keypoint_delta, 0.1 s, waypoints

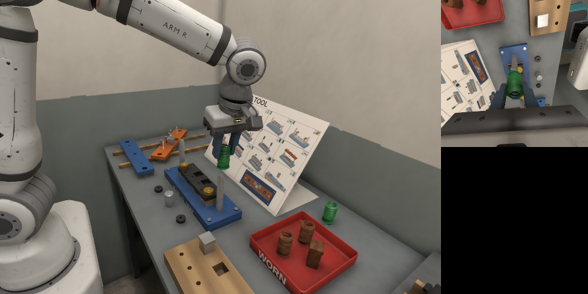R 19 274 538, -12 96 25, -88 1 -47, 31. Base. Camera 490, 2 44 90, 100 -4 0

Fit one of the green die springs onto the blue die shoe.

R499513503469500484525500511 B500500500
